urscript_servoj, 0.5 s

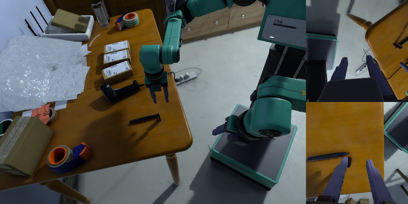R joints 5 67 -12 115 67 -95 -5, 397 -368 101, -1 0 -100, -55 84 1, 38. L joints 68 17 -72 91 85 -81 88, 449 -87 152, -14 -40 -90, 34 -88 34, 38. Torso joints 756. Camera 769 -9 729, -43 -47 -77, -58 80 -17
servoj([0.0934, 1.1747, -0.2026, 2.0147, 1.1754, -1.6607, -0.0895]) # right
rq_move(133) # right
servoj([1.1832, 0.2905, -1.2636, 1.5928, 1.4770, -1.4116, 1.5293]) # left
rq_move(133) # left
set_torso([0.756])

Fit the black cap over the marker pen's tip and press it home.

servoj([0.3621, 1.0247, -0.4413, 1.7900, 1.0672, -1.6547, -0.3409]) # right
servoj([1.1026, 0.2902, -1.2183, 1.5790, 1.4879, -1.2930, 1.5762]) # left
